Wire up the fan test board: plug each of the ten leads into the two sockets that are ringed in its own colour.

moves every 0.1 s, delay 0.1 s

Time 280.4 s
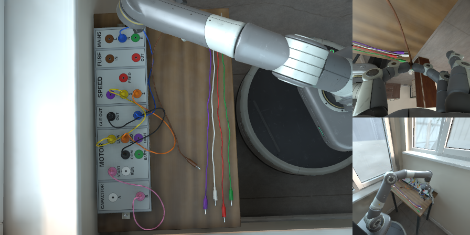C583 R502819362536591522462493592004t500485658i530595676m500512660r470595676e566742309

R470479493495503527500i500501499m500481489r500501500
R470484493494504528500t500513492i500503499m500480488r500502499
R468489494493504528500i500504498r500503499
R468493494493503528500t500514491i500505498m500479487r500504498
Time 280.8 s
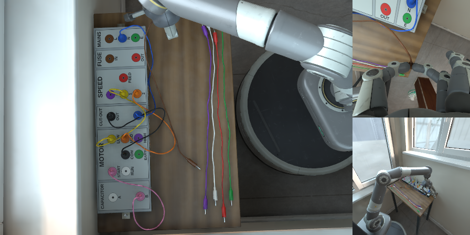C583 R488810359498599514472486595004t500485659i530595676m500512661r470596675e580734311

R467496493492503528500i500504498m500478486r500504498
R466497492491503528500t500515490
R465498492490503527500m500477485
R464498492490503526500
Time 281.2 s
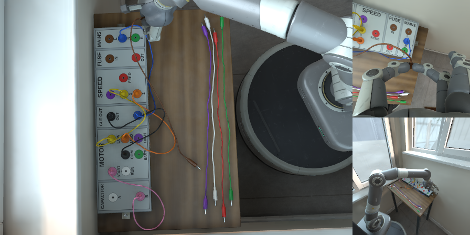C583 R470807356455589501483490598004t500485659i530600673m500512661r470600673e590729315

R464498493491502524500t500516489m500476484e505499514
R465499494491501522500i500499500m500475483r500499500e501501519
R467502495492501519500e496504518
R472510494494501514500t500517488i500498501m500474482r500498501e490506515
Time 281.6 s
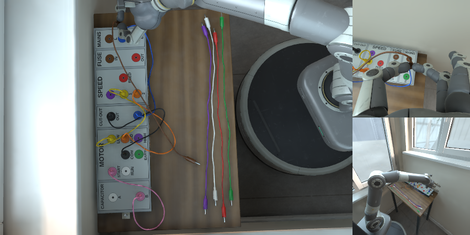C583 R454805352428569492487499599004t500485659i530600673m500512661r470600673e590730321

R480517495496501509500
R490517498t500518487i500498501m500473481r500498501
R498514500
R500507499500500501500t500517489i500496502m500475483r500497502
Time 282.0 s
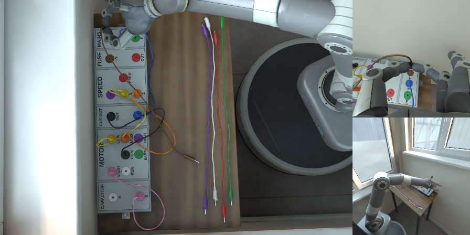C583 R446810351422561490488502599004t500485659i530599674m500512661r470598674e586732324

Rt500513491i500494503m500480487r500494503
Rt500510494i500493503m500485492r500493503
Ri500497502m500486492r500496502
R500503500r500500501
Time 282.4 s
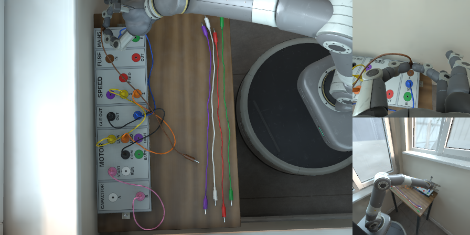C583 R446812351421560490488502599004t500485659i530592677m500512661r470592677e586732325

R500508500i500502499r500502499
R500514500
R500519500500500501500
R500520500
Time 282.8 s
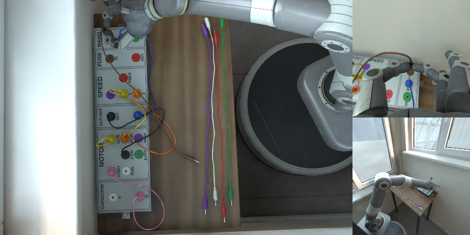C583 R446816351421560490488502599004t500485659i530593677m500512661r470593677e585732326

R500517500
R500513500
R501509500
R501505500
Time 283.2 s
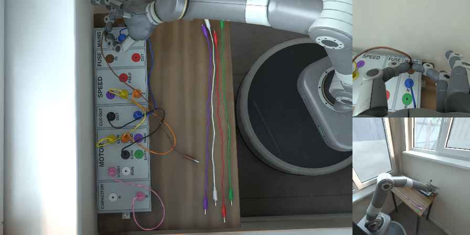C583 R446824351421560490488502599004t500485659i530594676m500512661r470594676e582734328

R500502500
hold
hold
hold
